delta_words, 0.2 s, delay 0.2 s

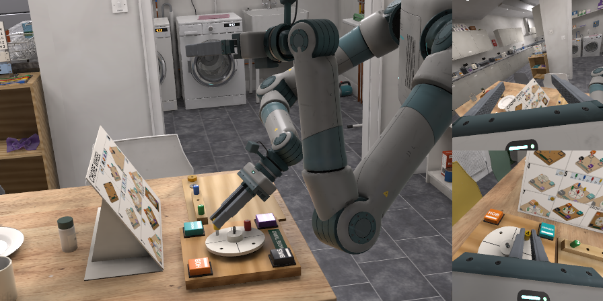R -63 655 1320, -75 62 -23, -29 2 96, 16. L -30 199 1198, -67 14 73, 74 11 66, 128. Base. Camera 738, -2 33 94, 100 6 0

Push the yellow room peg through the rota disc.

R down 8 away 2 tipaway 1 close 16 L left 1 tipaway 0 B500500500
